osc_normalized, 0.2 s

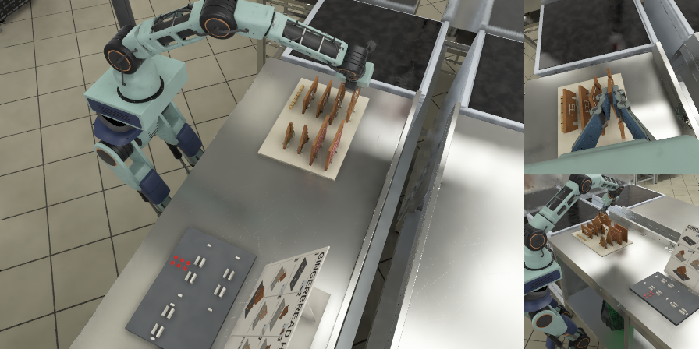R 662 305 164, 2 61 -79, 100 2 4, 7. Base. Camera 804 -742 1092, -24 52 -82, 91 42 0

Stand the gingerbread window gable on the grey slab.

[-0.013, -0.130, 0.172, -0.012, -0.180, 0.079, 1.00, 0.000, 0.000, 0.000]
